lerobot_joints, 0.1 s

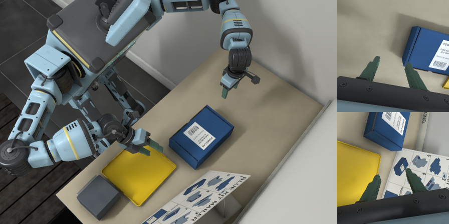R joints 125 70 -95 136 61 -55 -43, 492 -217 179, 62 34 -71, 62 34 71, 60. L joints 137 32 -105 85 105 -86 43, 574 191 183, 1 1 -100, -12 -99 -1, 60. Torso joints 385. Base. Camera 822 -627 1330, -29 43 -86, 80 60 3
{"right_j1.pos": 125.1, "right_j2.pos": 70.1, "right_j3.pos": -95.0, "right_j4.pos": 135.9, "right_j5.pos": 60.8, "right_j6.pos": -55.1, "right_j7.pos": -42.7, "right_grip.pos": 54, "left_j1.pos": 136.8, "left_j2.pos": 32.4, "left_j3.pos": -105.1, "left_j4.pos": 84.7, "left_j5.pos": 105.2, "left_j6.pos": -86.4, "left_j7.pos": 42.7, "left_grip.pos": 55, "t1.pos": 385.2, "forward.pos": 0.0, "left.pos": 0.0, "turn_left.pos": 0.0}

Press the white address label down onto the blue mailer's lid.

{"done": true}
